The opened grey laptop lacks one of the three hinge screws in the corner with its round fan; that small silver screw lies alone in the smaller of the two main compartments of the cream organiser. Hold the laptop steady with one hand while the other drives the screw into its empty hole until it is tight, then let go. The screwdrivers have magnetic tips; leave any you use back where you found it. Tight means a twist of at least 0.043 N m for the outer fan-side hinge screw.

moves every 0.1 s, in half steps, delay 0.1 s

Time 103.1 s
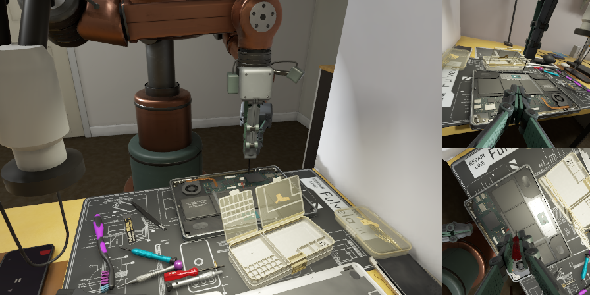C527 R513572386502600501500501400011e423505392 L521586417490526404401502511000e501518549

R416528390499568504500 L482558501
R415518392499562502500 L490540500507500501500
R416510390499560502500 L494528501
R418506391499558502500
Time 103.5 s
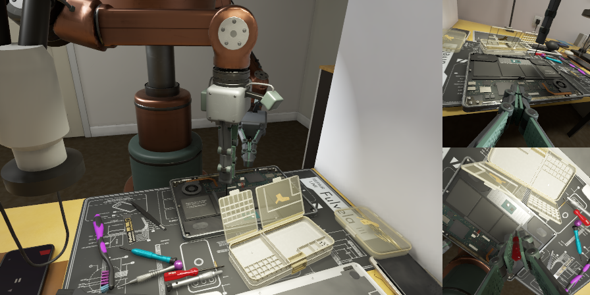C527 R500576370500600501466501406011e415505393 L518595418490534406401500511000e501517546

R422504392499554502500
R439504390497548500500
R462504390497538500500
R498502391497526500500
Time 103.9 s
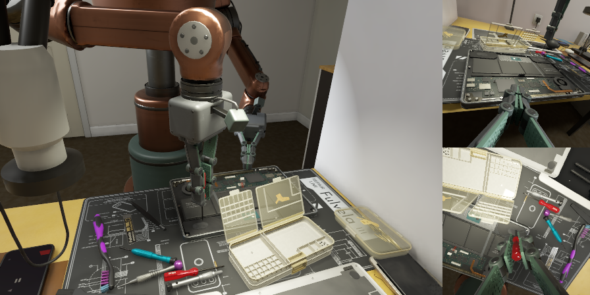C527 R489577353500600501441500419011e409503392 L518596418489534407401500511000e500517544

R534498397
R566498417500508500500 L502500501
R590498444
R603500480
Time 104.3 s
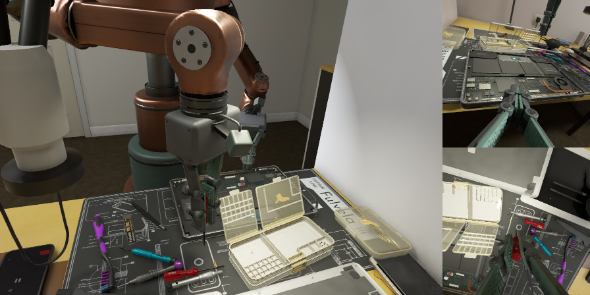C527 R493578338500600501434501425011e417501387 L518597418489534407401500511000e500517544

R606502508
R591508527
R571514533
R546518529
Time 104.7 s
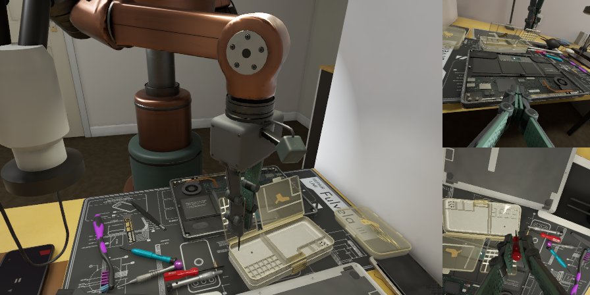C527 R508578338500600501434500425011e433500385 L518597418489534407401500511000e500517544

R525518520
R511512512
hold
hold
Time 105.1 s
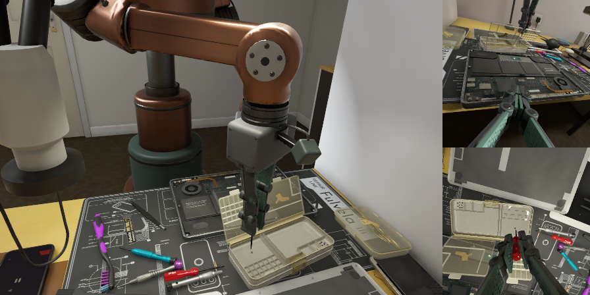C527 R513581341500600500434500425011e437501387 L518597418489534407401500511000e500517544

hold
R500500500
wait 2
L500504500
L499506502
L499510502
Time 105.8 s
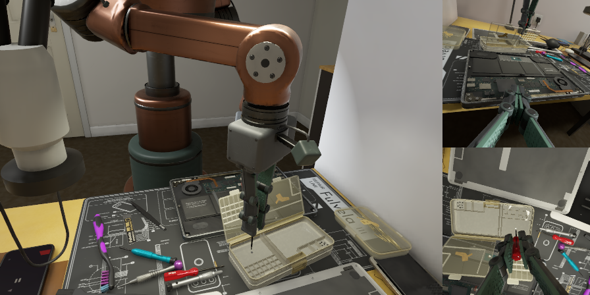C527 R513581341500600500434500425011e437501387 L518597418489534407401500511000e500517544

L499512502
hold
L499510502
L499508502
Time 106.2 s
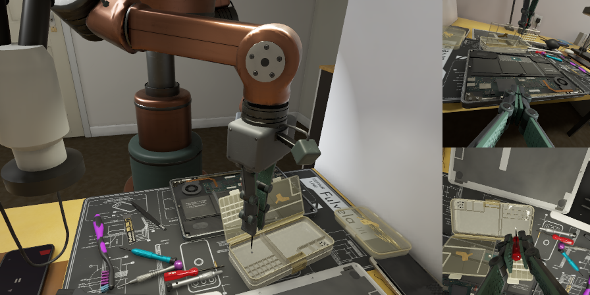C527 R513581342500600500434500425011e437501387 L518597418489533406401500511000e499517543

hold
hold
hold
hold
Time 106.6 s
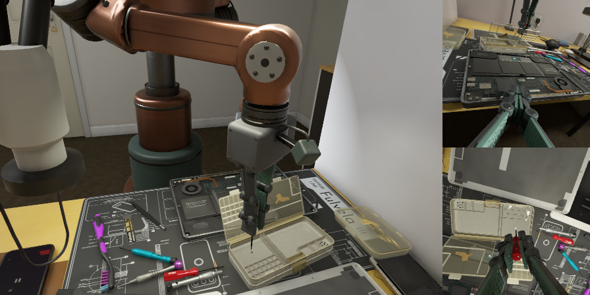C527 R513581341500600500434500425011e437501387 L518597418489533406401500511000e500517543

R503502500
R504506498
R504508498
R503508500
R500506500
R500506500
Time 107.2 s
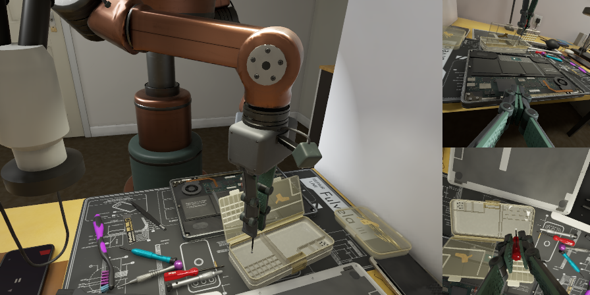C527 R513582341500600500434500425011e438501387 L518597418489533406401500511000e500517543

R500506500
R500508500
hold
R500500500
